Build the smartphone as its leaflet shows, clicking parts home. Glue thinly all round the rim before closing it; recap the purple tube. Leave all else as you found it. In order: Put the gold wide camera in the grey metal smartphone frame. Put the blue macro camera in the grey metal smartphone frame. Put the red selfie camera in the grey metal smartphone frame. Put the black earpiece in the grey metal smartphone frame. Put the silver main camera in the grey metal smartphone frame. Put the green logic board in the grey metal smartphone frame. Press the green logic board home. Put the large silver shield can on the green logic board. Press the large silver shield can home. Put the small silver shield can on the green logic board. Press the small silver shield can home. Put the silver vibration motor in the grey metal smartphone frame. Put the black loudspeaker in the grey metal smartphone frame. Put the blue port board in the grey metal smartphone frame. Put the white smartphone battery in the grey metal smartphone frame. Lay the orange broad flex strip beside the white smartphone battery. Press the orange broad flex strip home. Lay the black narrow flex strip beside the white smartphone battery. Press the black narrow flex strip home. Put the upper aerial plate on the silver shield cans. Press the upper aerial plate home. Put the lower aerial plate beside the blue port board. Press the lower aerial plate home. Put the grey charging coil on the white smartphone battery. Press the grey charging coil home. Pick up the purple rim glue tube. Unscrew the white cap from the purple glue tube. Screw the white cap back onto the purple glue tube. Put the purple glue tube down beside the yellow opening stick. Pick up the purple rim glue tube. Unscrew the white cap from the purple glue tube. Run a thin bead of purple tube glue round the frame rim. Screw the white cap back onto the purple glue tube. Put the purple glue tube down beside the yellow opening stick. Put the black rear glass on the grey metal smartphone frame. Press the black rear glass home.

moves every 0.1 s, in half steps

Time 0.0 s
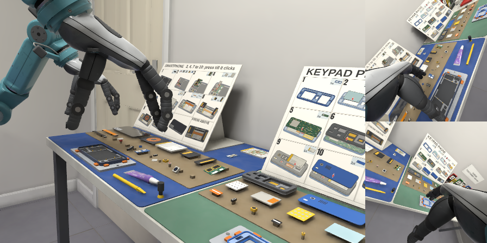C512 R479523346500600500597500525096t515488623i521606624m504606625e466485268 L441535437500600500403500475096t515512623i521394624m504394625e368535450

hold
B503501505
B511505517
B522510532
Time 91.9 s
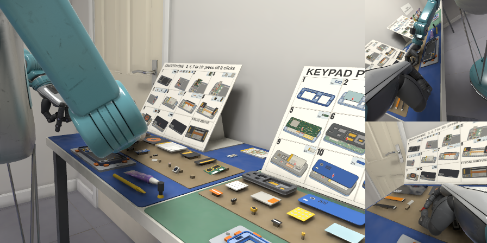C512 R455566472449560561573494568000t517536606i519554608m507543568e474524357 L402555473500600500403500526000t521456580i517452624m506456575e319471493

hold
R500502500498502498500
R498500500493502493500
R498500502491502491500
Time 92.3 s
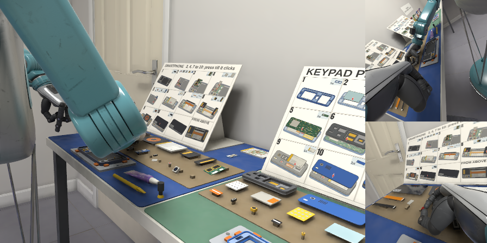C512 R455566472451563560574493567000t519536606i519554608m507544568e474524357 L402555473500600500403500526000t521456580i517452624m506456575e319471493

R496502502491500493500e511490513
R496502502494500497500
hold
R498500502
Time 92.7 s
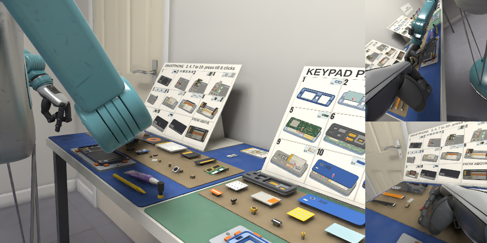C512 R454566473453567557574494567000t519536606i519554608m507544568e475523359 L402555473500600500403500526000t521456580i517452624m506456575e319471493

R498500504
hold
R498500502
R498500502
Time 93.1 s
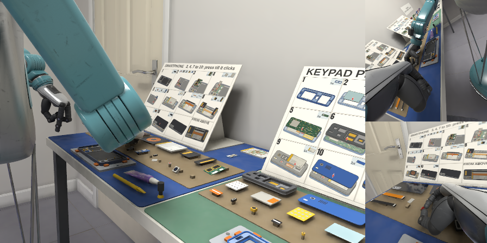C512 R454566473453567557574494567000t519536606i519554608m507544568e475523359 L402555473500600500403500526000t521456580i517452624m506456575e319471493

R498500502
hold
hold
R500500500500500498500
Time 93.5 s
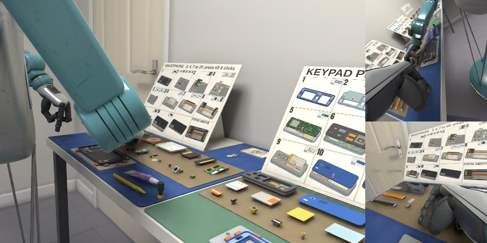C512 R454566473453567557574494567000t519536606i519554608m507544568e475523360 L402555473500600500403500526000t521456580i517452624m506456575e319471493

R500500500496500496500
R500502500493500495500
R498502502493500495500
R498502500493500495500
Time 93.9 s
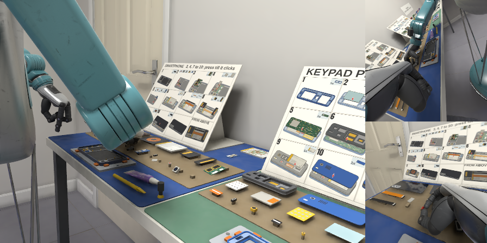C512 R454567473456571555574494567000t519536606i519554608m507544568e475522361 L402555473500600500403500526000t521456580i517452624m506456575e319471493

R498500500495500494500
hold
hold
Rt499502499i500499500
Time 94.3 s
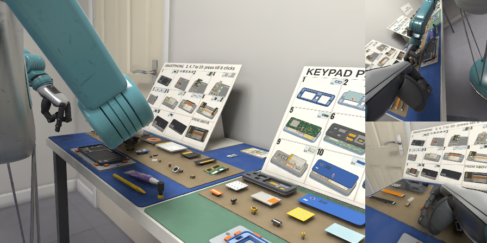C512 R454567473457573554573493567000t519536606i519554608m507544568e475522361 L402555473500600500403500526000t521456580i517452624m506456575e319471493

Rt500501500
Rt500499500i500501500
Rt501498500
Rt501497500i500503500
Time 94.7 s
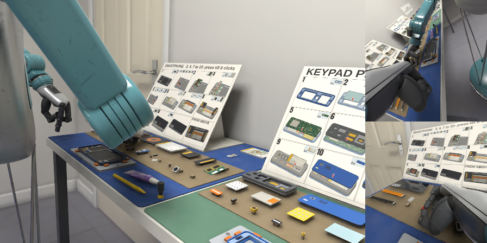C512 R454567473457573554573493568000t519535606i519555608m507544568e475522361 L402555473500600500403500526000t521456580i517452624m506456575e319471493

Rt500497500i500503500
Rt499497500i499506500m500500501
Rt499499500m500499504
Rm500499504
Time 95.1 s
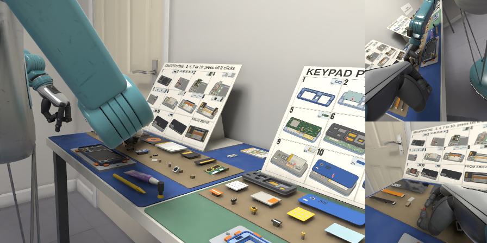C512 R454567473457573554573493568005t519532606i519560608m507544569e475522361 L402555473500600500403500526000t521456580i517452624m506456575e319471493

hold
Rt499500500
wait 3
R502500500
R504488498498500498500t499500501
R504476496493500495500
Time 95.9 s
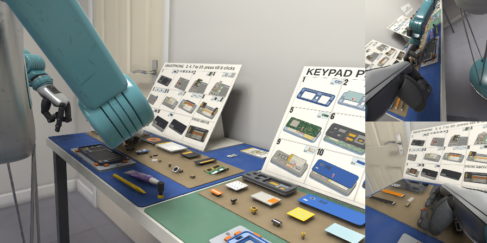C512 R454566473458573553574494567005t518532606i518561608m507543572e476522361 L402555473500600500403500526000t521456580i517452624m506456575e319471493

R502476498487498487500m500500501
R498484502478496480500m500500502
R496488504473494477500t500500499e519468546
R496490504471494475500
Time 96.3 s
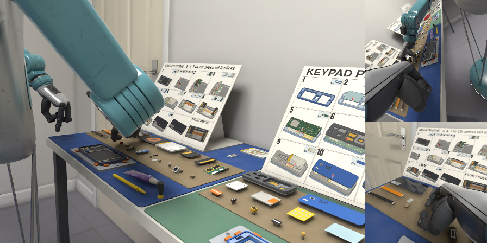C512 R454563473466584542571494570005t517532607i518561608m507543574e480517367 L402555473500600500403500526000t521456580i517452624m506456575e319471493

R496490504471494475500
R496490504471494475500
R496492504471494475500
R496490504471494475500
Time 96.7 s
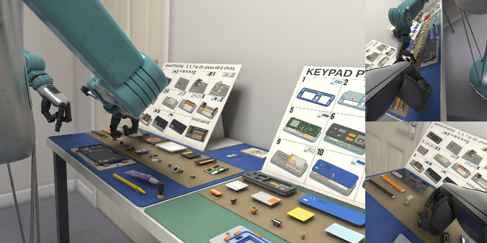C512 R454561473482596523567495574005t517532606i518561608m507543574e479511377 L402555473500600500403500526000t521456580i517452624m506456575e319471493

R496490504473494475500
R494492505475494476500e483470550
R496494504478496480500
R498496502484498486500
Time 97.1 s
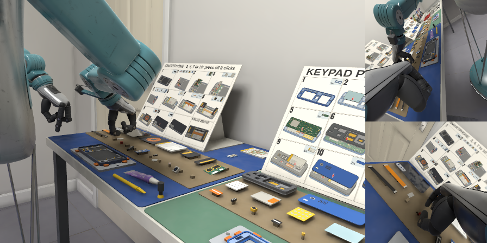C512 R454560473498600505564498577005t517532606i518561608m507543574e475506387 L402555473500600500403500526000t521456580i517452624m506456575e319471493

R500498500491500493500
R500500500
hold
hold
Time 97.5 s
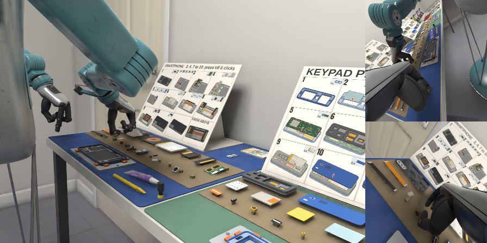C512 R454560473501600501564499577005t517532606i518561608m507543574e474505389 L402555473500600500403500526000t521456580i517452624m506456575e319471493

hold
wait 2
R500508500500510500500
R498518498500522500500
R498524498500524500500
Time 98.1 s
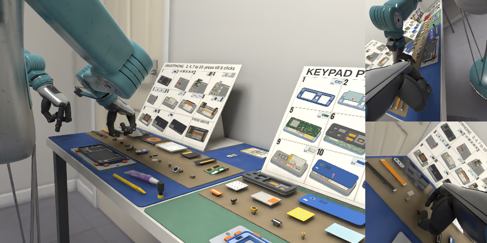C512 R454562473501600501571499571005t517532606i518561608m507543574e472506390 L402555473500600500403500526000t521456580i517452624m506456575e319471493

R500524498500520500500
R500526500500512500500
R500524500
R500516500
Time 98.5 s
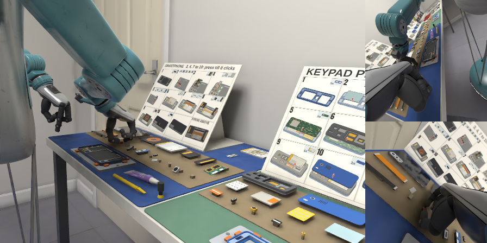C512 R454567472501600500576499565005t517532606i518561608m507543574e467507391 L402555473500600500403500526000t521456580i517452624m506456575e319471493

R500506500
hold
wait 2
Rt500505500i500495500
hold
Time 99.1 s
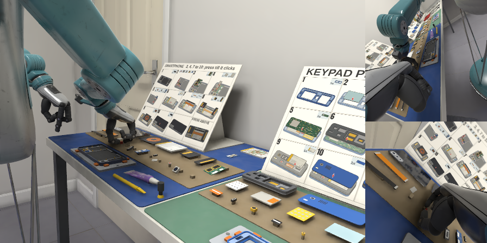C512 R454567472501600500576499565002t517534606i518559608m507543574e467508391 L402555473500600500403500526000t521456580i517452624m506456575e319471493

Ri500495500
Ri500495500
Rt500498499i500499499
Rm500500498
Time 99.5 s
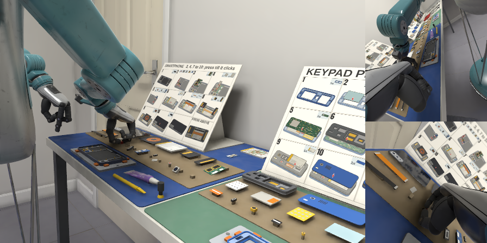C512 R454567473501600501576499565000t517535606i519556608m507543574e467508391 L402555473500600500403500526000t521456580i517452624m506456575e319471493

Rt501501499i501498498m500500497
hold
Ri500498500m500500497
Rt500501500
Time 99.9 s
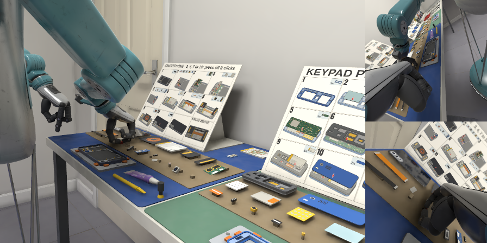C512 R454567473501600501576499565000t518535606i519555608m507543570e467508391 L402555473500600500403500526000t521456580i517452624m506456575e319471493

hold
hold
R502498498502502500500i500498499
R502492498
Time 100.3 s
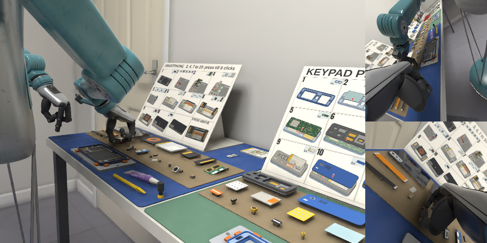C512 R454567472501600501576498565000t518535606i519555608m507543569e467508390 L402555473500600500403500526000t521456580i517452624m506456575e319471493

R500482500504500502500
R498476502507498505500
R498482504513494513500
R500492504520492520500e535506466
